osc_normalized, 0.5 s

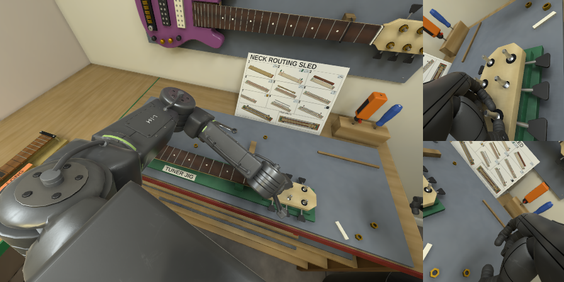R 461 -320 183, 0 0 -100, 88 48 0, 18, tips 14 18 90, 14 61 91, 5 36 62, -8 34 55, -18 33 50. L 409 -25 60, -2 4 -100, -86 50 3, 7, tips 15 -23 92, 15 -50 92, 5 -36 56, -8 -35 50, -18 -34 46. Base. Head 33 52. Camera 116 39 617, 51 34 -79, 55 -84 0

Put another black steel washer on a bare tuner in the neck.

[0.000, 0.000, 0.000, 0.000, 0.000, 0.000, 0.54, 0.000, 0.000, 0.000, 0.000, 0.000, 0.000, 0.000, 0.000, 0.000, 0.000, 0.000, 0.000, 0.000, 0.000, 0.000, -0.001, 0.006, -0.010, 0.000, 0.000, 0.000, 0.79, -0.001, 0.025, 0.012, -0.004, -0.031, 0.010, 0.000, 0.000, -0.007, 0.000, 0.000, -0.008, 0.000, 0.000, 0.000, 0.000, 0.000, 0.000, 0.000, 0.000]
